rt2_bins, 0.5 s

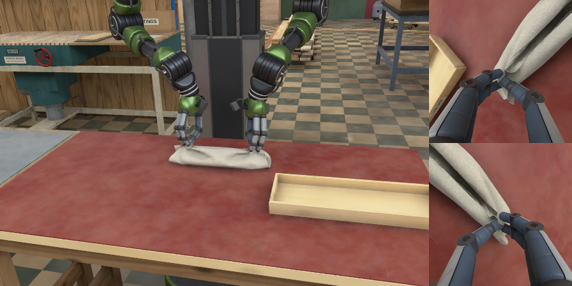R 229 -51 63, 44 -1 -90, 74 -56 37, 0, tips 0 -5 146, 12 7 147, -12 7 147. L 225 158 61, 45 3 -89, -71 -59 -38, 0, tips 0 6 146, 12 -5 148, -12 -5 147. Base. Camera 1288 367 559, -87 -27 -41, -28 96 -5

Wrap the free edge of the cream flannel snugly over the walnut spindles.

0 111 127 133 127 130 132 187 128 105 131 128 149 131 128 148 130 108 126 132 128 133 123 183 128 155 131 128 106 130 128 107 130 128 128 128
